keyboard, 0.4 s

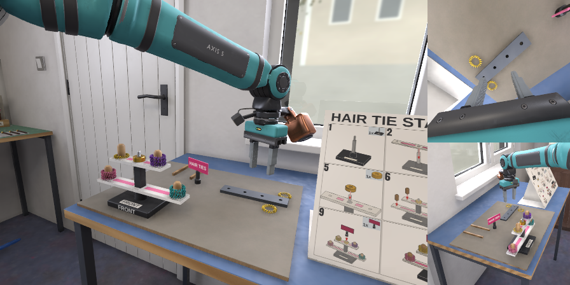R 138 200 576, -1 100 0, -57 0 82, 53. Camera 1059, 1 23 97, 100 -3 0

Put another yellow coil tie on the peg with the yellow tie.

> d49 f27 w4 q9
